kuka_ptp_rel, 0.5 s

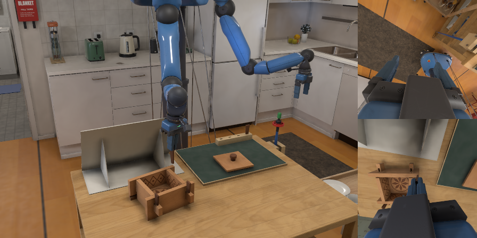R joints 37 29 79 -7 -113 139, 452 -558 178, -13 -1 -99, -2 100 -1, 5. L joints 28 20 92 1 -113 -28, 480 413 189, 0 0 -100, 0 -100 0, 94. Torso joints 835. Base. Camera 1350 -1345 809, -68 62 -39, 67 74 1

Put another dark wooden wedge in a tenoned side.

R: PTP_REL {A1 3.63, A2 1.56, A3 -3.44, A4 0.59, A5 0.43, A6 6.11}
R: GRIP(0.2)
